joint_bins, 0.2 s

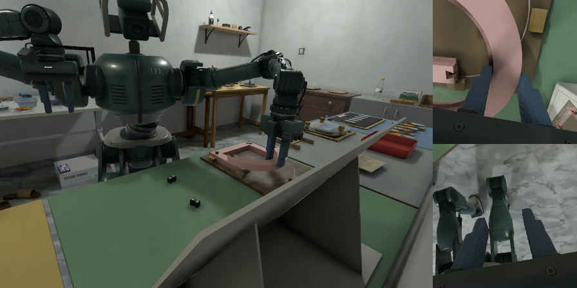R joints 131 62 -94 136 -53 98 -104, 260 -210 184, 0 0 -100, 0 -100 0, 41. L joints 120 53 -123 88 108 -82 132, 501 334 80, 1 -1 -100, 97 23 1, 31. Torso joints 257. Base. Camera 964 -37 337, -86 36 -36, 36 93 6

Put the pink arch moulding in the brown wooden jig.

128 128 128 128 128 128 128 95 126 140 127 119 124 124 127 39 128 128 128 128
